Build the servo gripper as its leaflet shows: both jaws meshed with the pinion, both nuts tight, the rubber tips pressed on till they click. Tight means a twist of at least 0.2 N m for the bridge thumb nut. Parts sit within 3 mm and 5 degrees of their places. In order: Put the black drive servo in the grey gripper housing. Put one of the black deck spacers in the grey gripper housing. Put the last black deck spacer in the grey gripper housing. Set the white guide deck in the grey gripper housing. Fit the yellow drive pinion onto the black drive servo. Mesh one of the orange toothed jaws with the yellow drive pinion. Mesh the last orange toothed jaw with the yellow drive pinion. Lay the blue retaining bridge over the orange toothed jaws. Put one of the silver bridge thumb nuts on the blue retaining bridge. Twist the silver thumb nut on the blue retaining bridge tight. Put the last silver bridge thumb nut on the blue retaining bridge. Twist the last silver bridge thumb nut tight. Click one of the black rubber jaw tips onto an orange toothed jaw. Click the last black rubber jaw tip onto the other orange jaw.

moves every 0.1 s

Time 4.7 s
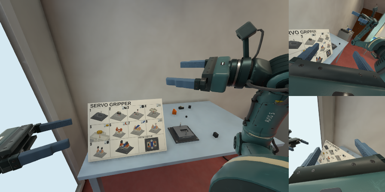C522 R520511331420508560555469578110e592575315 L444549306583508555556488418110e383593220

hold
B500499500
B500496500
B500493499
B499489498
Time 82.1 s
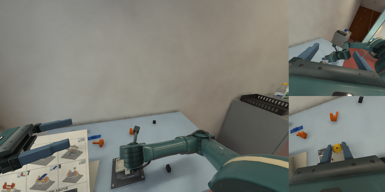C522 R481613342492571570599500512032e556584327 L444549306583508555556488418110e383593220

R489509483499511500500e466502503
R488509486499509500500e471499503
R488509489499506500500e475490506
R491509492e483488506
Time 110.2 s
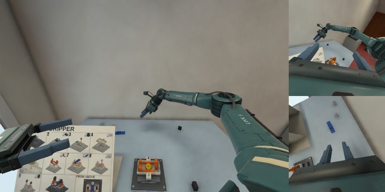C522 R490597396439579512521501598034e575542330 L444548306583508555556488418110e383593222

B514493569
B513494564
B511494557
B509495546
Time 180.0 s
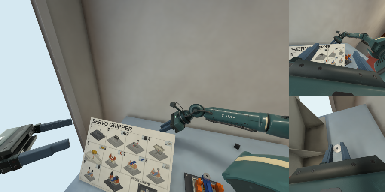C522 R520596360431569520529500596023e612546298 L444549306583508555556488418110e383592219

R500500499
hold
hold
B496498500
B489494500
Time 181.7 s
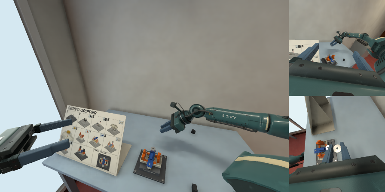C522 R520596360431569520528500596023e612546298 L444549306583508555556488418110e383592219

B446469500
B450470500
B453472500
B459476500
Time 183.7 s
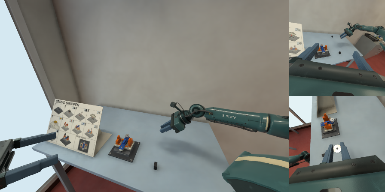C522 R520596360431569520528500596023e612546298 L431561302570525567570491430110e379589205

L467532490492488511500
L466532490491488511500
L467532490491488510500
L467531490490487509500
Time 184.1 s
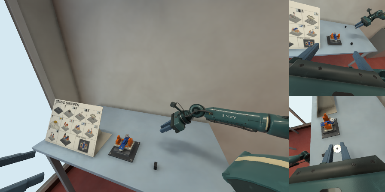C522 R520596360431569520528500596023e612546298 L416576297551544574583495445110e376581190

L466532490490487509500
L465531489490488508500
L465531488489488508500
L464529487489488507500
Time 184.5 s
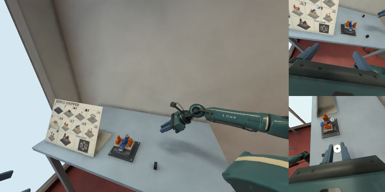C522 R520596360431569520528500596023e612546298 L400589292531561573593498463110e375571180

L465525488490490506500
L471518490493493504500
L478511492496495502500
L488505495498498501500
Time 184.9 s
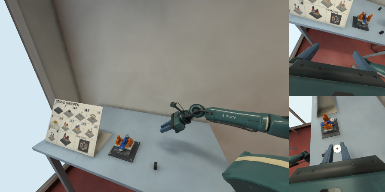C522 R520596360431569520528500596023e612546298 L388596288520569569596500472110e375564175

hold
hold
hold
R491503487500496500500
R480506473500491501500
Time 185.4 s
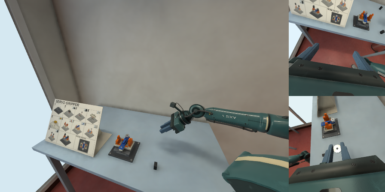C522 R518597358430569518526500597023e612546298 L388596288520569569596500472110e374563175

R471508464500487501500
R466509461500484501500
R463510463500483501500
R460511467500482501500
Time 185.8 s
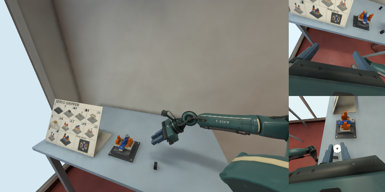C522 R504601342427568502503500600023e608548304 L388596288520569569596500472110e374563175

R458511476500482501500
R458511488499482501500
R459510505499483501500e460511538
R459510519500484501500e454510537
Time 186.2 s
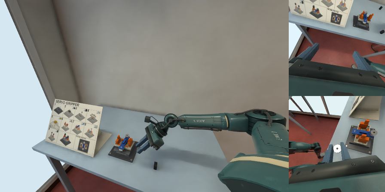C522 R485606336428567481476501597023e593553320 L388596288520569569596500472110e374563175

R461509526500485501500
R465508529500487501500
R471507526500490501500
R475507521501493500500
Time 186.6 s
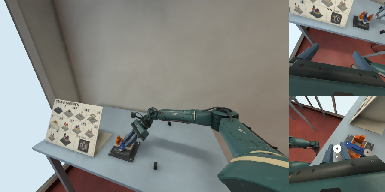C522 R470609347432565466456501590023e572559332 L388596288520569569596500472110e375563175

R478507516501495500500
R482507510500497500500
R487508504
R492508501
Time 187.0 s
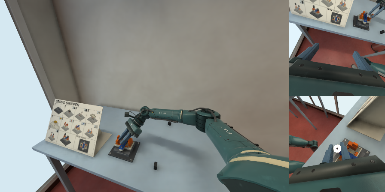C522 R461612352434565462451501587023e561562335 L388596288520569569596500472110e375563175

R496507500501500500500
R499506500
hold
R500501500
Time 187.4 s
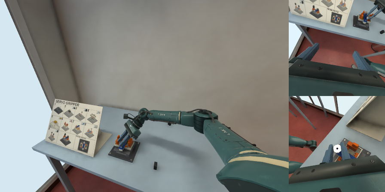C522 R460615352434565463451500587023e559563335 L388596288520569569596500472110e374563175

hold
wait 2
R500502500
R499505500
R499506500
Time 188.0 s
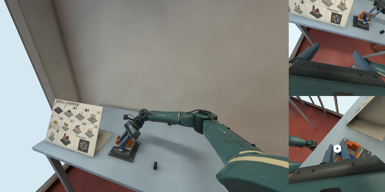C522 R460616352434565463451501587023e559563335 L388596288520569569596500472110e374563175

R500506500
R500506500
R500505500
R500503500
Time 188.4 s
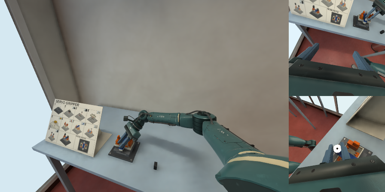C522 R460619352434565463451501587023e559565335 L388596288520569569596500472110e375563175

hold
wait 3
R500501500500500500511
hold
hold
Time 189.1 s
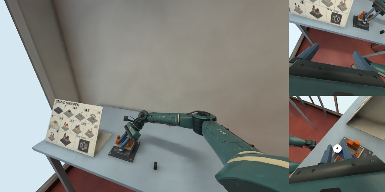C522 R460619352434565462451501587034e559565335 L388596288520569569596500472110e374563175

hold
R500500501501500497500
R501500501504500493500
R501500501506500489500
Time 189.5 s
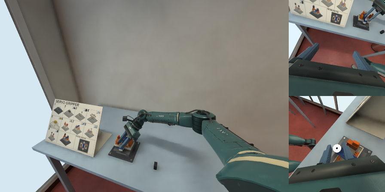C522 R460619352437569464451501587034e558563335 L388596288520569569596500472110e374563175

R501500500508500485500
R500501500509500483500
R500501501509500483500e482476505
R501500501509500484500
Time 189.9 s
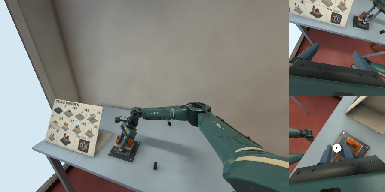C522 R460620352456586474451501587034e551554338 L388596288520569569596500472110e374563175

R502500501509500484500
R502501501509500483500
R502501501509500484500
R502500501508500486500
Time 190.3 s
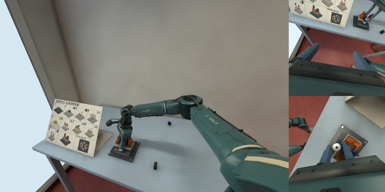C522 R461620353479597487451501587034e542546338 L388596288520569569596500472110e375563175

R502500501507500488500
R501500501505500491500
R501500501504500492500
R501500501503500494500
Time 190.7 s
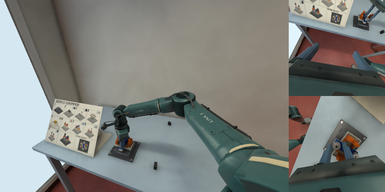C522 R462620353494600495451501587034e535543338 L388596288520569569596500472110e374563175

R500501500503500496500
R500501500502499497500
R500500500501500498500
hold
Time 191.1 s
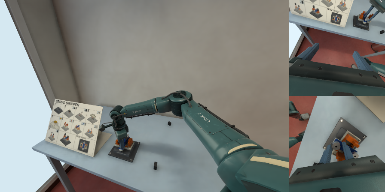C522 R462620353499600499451501587034e532542337 L388596288520569569596500472110e375563175

hold
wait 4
R500500499500499499497
R500499498500496499500
R499499499500481499500
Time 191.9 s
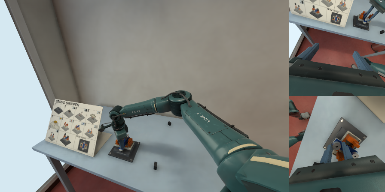C522 R462620353500600499449501586031e531542337 L388596288520569569596500472110e375563175

R500500500500464500500
R500501500499456500500
R500500500499454500500
R500500500500454500500e499499500
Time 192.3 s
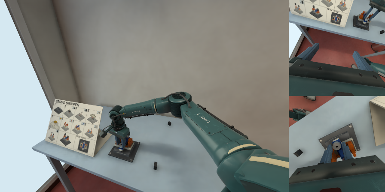C522 R462620353501600498409501541031e532544337 L388596288520569569596500472110e374563175

R500500500500454500500 Le501504501
R500500500500455500500
R500501500500455500500
R500500500500454500500
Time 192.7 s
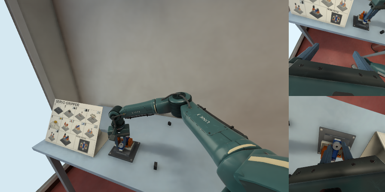C522 R462620353501600499404500473031e532544337 L388596288520569569596500472110e375564175

R500500500500454500500
R500500500500454500500
R500500500500458500500
R500500500499474500500
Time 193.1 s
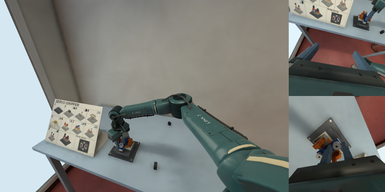C522 R462620353501600499442499419031e532545338 L388596288520569569596500472110e375564175

R500500500500491500500
hold
R500500500500500500481
hold
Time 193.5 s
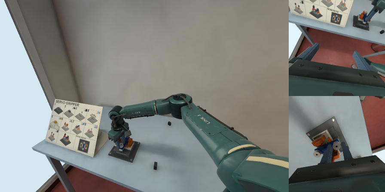C522 R462620353500600499449499414026e532545338 L388596288520569569596500472110e375564175

hold
hold
hold
hold
R500500499500523500500
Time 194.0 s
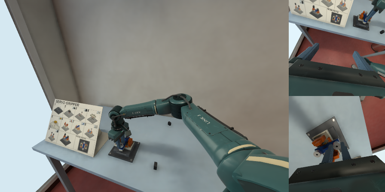C522 R462620353501600499445499416024e532545338 L388596288520569569596500472110e375564175

R500500499500545500500e498495500 Le500500499
R500500499500552500500
R500500499500553500500
R500500499500553500500
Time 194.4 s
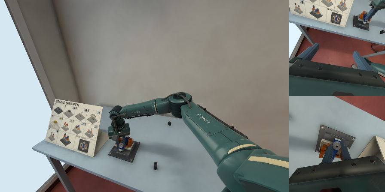C522 R462620353501600499402500480024e532544337 L388596288520569569596500472110e375564175

R500500499500554500500
R500500499500553500500
R500500499500553500500e497496500
R499500499500554500500
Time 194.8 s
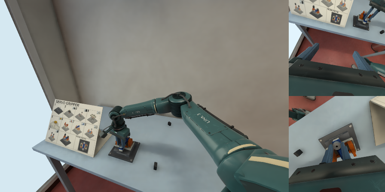C522 R462621353501600499418501558024e532544337 L388597288520569569596500472110e375565175

R499500499500553500500
R499500499500553500500
R499500499500554500500e498494499
R499500500500553500500
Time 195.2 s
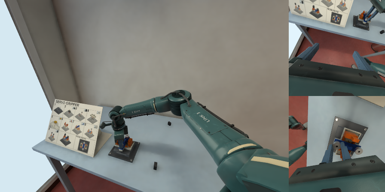C522 R462620353501600498486502599024e531541337 L388596288520569569596500472110e375564175

R499500500500553500500
R499500500500553500500
R499500500500553500500
R499500500501553500500
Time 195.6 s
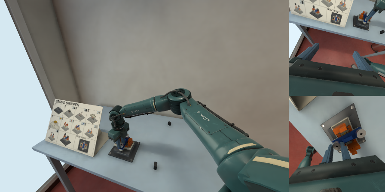C522 R462620353501600498562501578024e531540337 L388596288520569569596500472110e375564175

R499500500501553500500e497493499
R499500500500553500500
R499500500500553500500
R500500501501553499500
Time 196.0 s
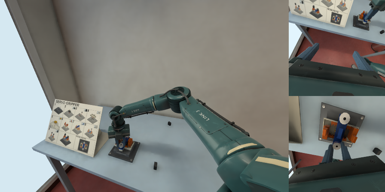C522 R462620352500600498600500509024e530538337 L388596288520569569596500472110e375565175

R500500501500553499500
R500500501500553499500
R500500501501553499500e495493498
R500500501501553499500
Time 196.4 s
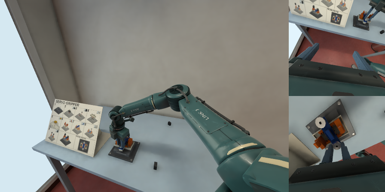C522 R462620353500600499575499434024e529536336 L388596288520569569596500472110e375564175

R500500501500554500500
R500500501500553500500
R501500500500550500500e495492498
R501500500500530500500
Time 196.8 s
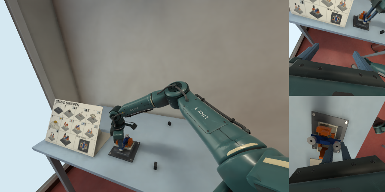C522 R462620353500600499510499401024e527533335 L388596288520569569596500472110e375564175

R501500500500510499500
L500500500
hold
R501500500500500500510
R501500500500500500507
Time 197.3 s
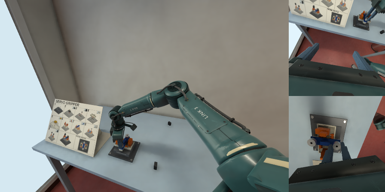C522 R462620353500600498507498400027e527532335 L388596288520569569596500472110e375564175

hold
hold
R499500500500497500500
R499500500500478500500
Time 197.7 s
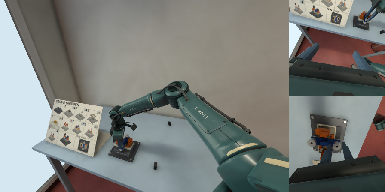C522 R462620353500600499509498400031e527532335 L388596288520569569596500472110e375564175

R500500500500458500500
R500500500500449500500
R500500500500447500500
R500500500499447500500
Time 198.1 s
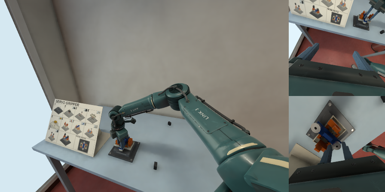C522 R462620353500600499572499431031e528535336 L388596288520569569596500472110e375564175

R500500500500448500500
R500500500500448500500
R500500500500448500500
R500500500500448500500e500503501
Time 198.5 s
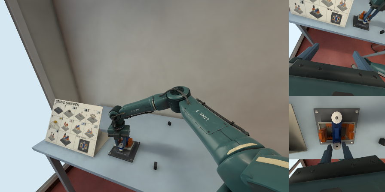C522 R462620353501600498600499503031e530538337 L388596288520569569596500472110e375564175

R500500500500447500500
R500500500499447500500
R500501500499447500500
R500500500500448500500
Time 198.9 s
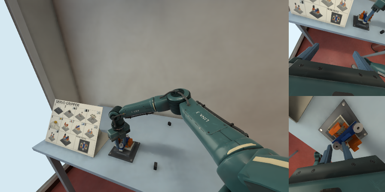C522 R462621353501600498567501575031e530540337 L388597288520569569596500472110e375565175

R500500500500448501500
R500500500499447500500
R500500500500447500500e500501500
R500500500500447500500
